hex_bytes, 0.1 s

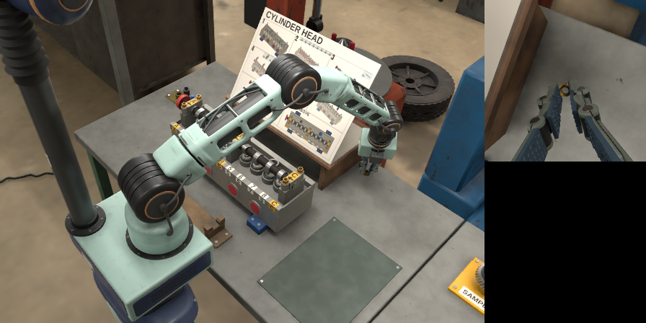R 384 1047 1006, 5 96 27, 98 0 -19, 13. Base. Camera 1120, 0 71 70, 100 0 0

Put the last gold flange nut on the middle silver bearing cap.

7FF7FA6CD800800800FFF800800800
